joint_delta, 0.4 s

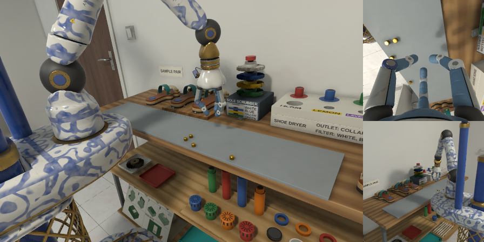R joints 32 26 -6 113 9 39 6, 412 -244 98, 6 2 -100, 65 -76 3, 28, tips 0 -22 147, 19 11 146, -19 11 147. Torso joints 541. Base. Camera -159 -640 370, 66 64 -40, 66 -74 -10

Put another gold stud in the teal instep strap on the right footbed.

R608524484474489518364500t500500500i500500500m500500500
